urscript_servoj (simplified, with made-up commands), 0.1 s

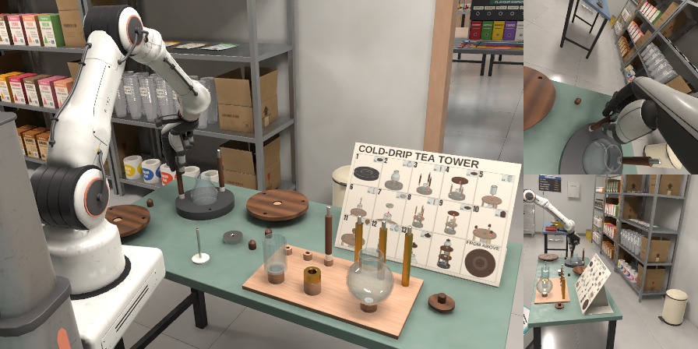R joints 3 35 94 41 42 -101, 719 83 144, 2 -1 -100, 67 74 1, 12, tips 21 49 177, 35 83 178, 9 82 178, -15 61 79, -31 60 73. Torso joints 474. Camera -640 -561 731, 89 24 -39, 23 -97 -5
servoj([0.0505, 0.6099, 1.6389, 0.7128, 0.7340, -1.7640])
rq_move(232)
set_thumb([0.021, 0.049, 0.177])
set_index([0.035, 0.083, 0.178])
set_middle([0.009, 0.082, 0.178])
set_ring([-0.015, 0.061, 0.079])
set_little([-0.031, 0.060, 0.073])
set_torso([0.474])

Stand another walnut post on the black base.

rq_move(205)
set_thumb([0.021, 0.041, 0.177])
set_index([0.034, 0.091, 0.178])
set_middle([0.009, 0.092, 0.178])
set_ring([-0.015, 0.060, 0.081])
set_little([-0.031, 0.060, 0.077])
